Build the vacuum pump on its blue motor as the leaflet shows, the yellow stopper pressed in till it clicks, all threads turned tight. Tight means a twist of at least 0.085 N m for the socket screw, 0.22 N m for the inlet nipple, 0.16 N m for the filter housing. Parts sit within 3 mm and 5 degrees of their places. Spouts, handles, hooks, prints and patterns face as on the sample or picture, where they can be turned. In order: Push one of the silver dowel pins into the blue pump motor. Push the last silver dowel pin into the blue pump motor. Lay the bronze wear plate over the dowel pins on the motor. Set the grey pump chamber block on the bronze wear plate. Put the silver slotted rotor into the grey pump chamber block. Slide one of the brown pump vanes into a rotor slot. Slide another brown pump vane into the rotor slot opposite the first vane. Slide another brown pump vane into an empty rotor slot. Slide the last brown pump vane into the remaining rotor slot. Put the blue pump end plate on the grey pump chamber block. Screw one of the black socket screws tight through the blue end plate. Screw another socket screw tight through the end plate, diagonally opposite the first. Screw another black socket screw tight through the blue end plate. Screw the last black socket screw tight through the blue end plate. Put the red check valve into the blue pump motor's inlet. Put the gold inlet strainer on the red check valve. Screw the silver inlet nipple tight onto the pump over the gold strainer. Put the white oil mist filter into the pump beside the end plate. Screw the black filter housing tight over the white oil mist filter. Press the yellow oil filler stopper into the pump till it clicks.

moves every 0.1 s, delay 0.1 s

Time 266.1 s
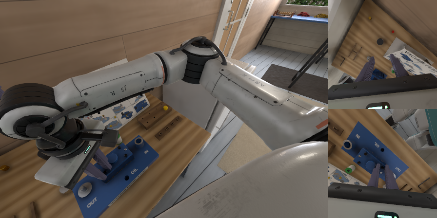C545 R454597279500600500481500402017e517531319 L385559308500600500500500600054e381510236

R500500500500500500500
hold
hold
R500500500500500500483
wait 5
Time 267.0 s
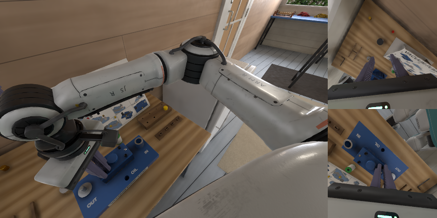C545 R454597279500600500481500402008e517530319 L385559308500600500500500600054e381510236

R500500500500513500500
R500500500500536500500
R500500500500552500500
R500500500500557500500
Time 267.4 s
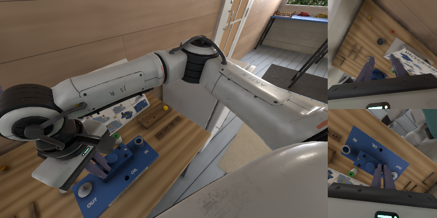C545 R454597279500600500458500409007e517530319 L385559308500600500500500600054e381510236

R500500500500558500500
R500500500500558500500
R500500500500558500500
R500500500500558500500
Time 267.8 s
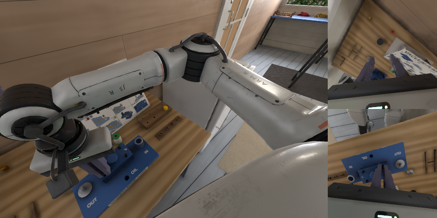C545 R454597279500600500401500484007e517528319 L385559308500600500500500600054e381510236

R500500500500558500500
R500500500500558500500
R500500500500558500500
R500500500500558500500e501490499
